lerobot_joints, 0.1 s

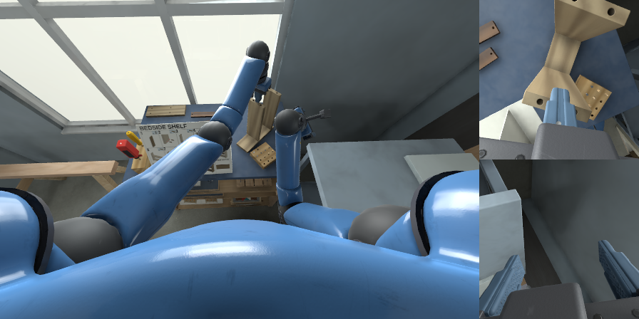R joints -11 11 132 -45 -106 -120, 509 -286 1180, 50 -59 -63, 87 35 36, 94. L joints -28 61 51 2 -100 -8, 685 -113 1157, 18 -13 -98, -59 -80 0, 0. Torso joints 771. Base. Head -2 62. Camera 91 -2 1678, 47 -2 -88, -4 -100 0
{"right_j1.pos": -10.8, "right_j2.pos": 11.4, "right_j3.pos": 132.2, "right_j4.pos": -44.9, "right_j5.pos": -106.5, "right_j6.pos": -119.7, "right_grip.pos": 100, "left_j1.pos": -27.9, "left_j2.pos": 60.7, "left_j3.pos": 51.2, "left_j4.pos": 1.8, "left_j5.pos": -99.5, "left_j6.pos": -8.0, "left_grip.pos": 0, "t1.pos": 770.6, "forward.pos": 0.0, "left.pos": 0.0, "turn_left.pos": 0.0, "pan.pos": -2.3, "tilt.pos": 62.0}

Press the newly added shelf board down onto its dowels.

{"right_j1.pos": -10.8, "right_j2.pos": 11.3, "right_j3.pos": 132.2, "right_j4.pos": -44.9, "right_j5.pos": -106.4, "right_j6.pos": -119.6, "right_grip.pos": 100, "left_j1.pos": -27.7, "left_j2.pos": 61.0, "left_j3.pos": 46.0, "left_j4.pos": 1.9, "left_j5.pos": -95.4, "left_j6.pos": -8.3, "left_grip.pos": 0, "t1.pos": 769.5, "forward.pos": -0.1, "left.pos": 0.0, "turn_left.pos": 0.0, "pan.pos": -2.3, "tilt.pos": 62.0}
